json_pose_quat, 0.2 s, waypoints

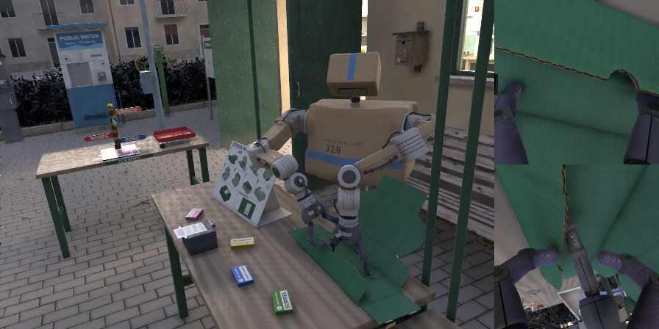R 433 64 104, 5 58 -81, -83 48 29, 43, tips 0 -29 131, 0 31 131. L 451 130 55, 0 0 -100, -27 -96 0, 126, tips 0 75 146, 0 -75 146. Base. Camera 1495 507 800, -76 -56 -33, -56 82 -8
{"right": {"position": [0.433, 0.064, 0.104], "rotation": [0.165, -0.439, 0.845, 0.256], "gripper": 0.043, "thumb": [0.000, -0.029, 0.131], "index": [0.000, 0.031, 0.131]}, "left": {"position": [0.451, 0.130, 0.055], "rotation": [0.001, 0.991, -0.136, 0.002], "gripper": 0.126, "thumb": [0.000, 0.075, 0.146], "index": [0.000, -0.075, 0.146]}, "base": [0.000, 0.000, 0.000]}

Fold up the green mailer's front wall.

{"right": {"position": [0.450, 0.039, 0.124], "rotation": [0.162, -0.436, 0.846, 0.260], "gripper": 0.039, "thumb": [0.000, -0.027, 0.130], "index": [0.000, 0.030, 0.131]}, "left": {"position": [0.452, 0.130, 0.045], "rotation": [0.001, 0.991, -0.134, -0.001], "gripper": 0.119, "thumb": [0.000, 0.063, 0.150], "index": [0.000, -0.057, 0.152]}, "base": [0.001, 0.000, 0.000]}
